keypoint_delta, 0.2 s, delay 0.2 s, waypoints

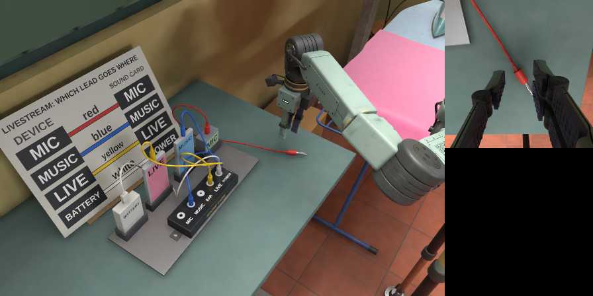R 185 723 803, -3 100 1, 63 1 78, 33. Base. Camera 810, 1 71 71, 100 -1 0

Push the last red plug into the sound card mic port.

R516525508505500498505500498 B500500500
